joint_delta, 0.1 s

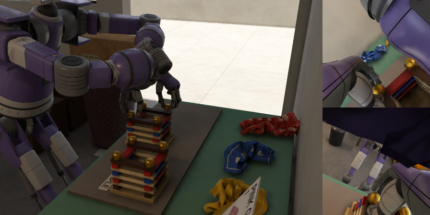R joints 102 19 -84 81 113 -102 -105, 418 -25 146, 0 0 -100, -99 17 0, 33, tips 15 23 125, 24 70 126, 6 71 125, -10 41 66. L joints 108 42 -96 116 46 -70 74, 514 79 145, 0 0 -100, -99 16 0, 18, tips 15 -31 124, 24 -65 125, 7 -64 125, -10 -42 56. Torso joints 443. Base. Camera 922 -1007 634, -34 85 -39, 93 37 1

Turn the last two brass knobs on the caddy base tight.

R498500499499498502498501t500501500i500500500m500500500r500500500 L500500498499498502501485t501484495i499508498m499508497r500501501 B500500500
